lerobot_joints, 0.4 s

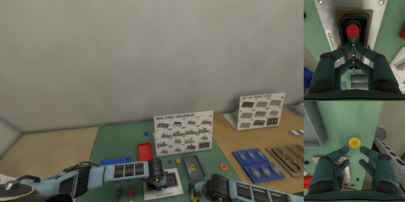R joints 50 61 -109 118 -132 48 53, 248 -188 51, -6 19 -98, -95 -32 0, 23, tips 18 -20 131, 19 20 131, -19 20 131, -19 -20 131. L joints 20 21 -74 100 -155 75 90, 288 -11 46, 5 -18 -98, 95 32 -1, 12, tips 18 12 131, 19 -15 132, -19 -6 130, -19 6 130. Torso joints 831. Base. Camera 135 15 780, 74 15 -65, 20 -98 0
{"right_j1.pos": 50.0, "right_j2.pos": 60.5, "right_j3.pos": -109.1, "right_j4.pos": 117.8, "right_j5.pos": -131.9, "right_j6.pos": 47.8, "right_j7.pos": 53.0, "right_grip.pos": 21, "right_thumb_x.pos": 18.4, "right_thumb_y.pos": -19.7, "right_thumb_z.pos": 131.1, "right_index_x.pos": 18.6, "right_index_y.pos": 19.8, "right_index_z.pos": 131.2, "right_middle_x.pos": -18.6, "right_middle_y.pos": 20.0, "right_middle_z.pos": 131.4, "right_ring_x.pos": -18.6, "right_ring_y.pos": -20.0, "right_ring_z.pos": 131.4, "left_j1.pos": 20.0, "left_j2.pos": 21.4, "left_j3.pos": -74.2, "left_j4.pos": 100.1, "left_j5.pos": -154.7, "left_j6.pos": 74.7, "left_j7.pos": 90.2, "left_grip.pos": 10, "left_thumb_x.pos": 18.4, "left_thumb_y.pos": 12.3, "left_thumb_z.pos": 131.4, "left_index_x.pos": 18.6, "left_index_y.pos": -15.5, "left_index_z.pos": 131.6, "left_middle_x.pos": -18.6, "left_middle_y.pos": -5.6, "left_middle_z.pos": 129.9, "left_ring_x.pos": -18.6, "left_ring_y.pos": 5.9, "left_ring_z.pos": 129.8, "t1.pos": 831.1, "forward.pos": 0.0, "left.pos": 0.0, "turn_left.pos": 0.0}

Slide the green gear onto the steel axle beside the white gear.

{"right_j1.pos": 49.4, "right_j2.pos": 59.6, "right_j3.pos": -109.2, "right_j4.pos": 116.6, "right_j5.pos": -132.5, "right_j6.pos": 47.3, "right_j7.pos": 53.4, "right_grip.pos": 21, "right_thumb_x.pos": 18.4, "right_thumb_y.pos": -19.8, "right_thumb_z.pos": 131.1, "right_index_x.pos": 18.6, "right_index_y.pos": 19.9, "right_index_z.pos": 131.1, "right_middle_x.pos": -18.6, "right_middle_y.pos": 20.0, "right_middle_z.pos": 131.5, "right_ring_x.pos": -18.6, "right_ring_y.pos": -20.0, "right_ring_z.pos": 131.5, "left_j1.pos": 20.0, "left_j2.pos": 21.5, "left_j3.pos": -74.1, "left_j4.pos": 100.2, "left_j5.pos": -154.7, "left_j6.pos": 74.7, "left_j7.pos": 90.1, "left_grip.pos": 0, "left_thumb_x.pos": 18.4, "left_thumb_y.pos": 5.8, "left_thumb_z.pos": 128.4, "left_index_x.pos": 18.6, "left_index_y.pos": -4.5, "left_index_z.pos": 127.1, "left_middle_x.pos": -18.6, "left_middle_y.pos": -1.1, "left_middle_z.pos": 127.4, "left_ring_x.pos": -18.6, "left_ring_y.pos": 1.4, "left_ring_z.pos": 127.3, "t1.pos": 831.1, "forward.pos": 0.1, "left.pos": 0.1, "turn_left.pos": 0.0}
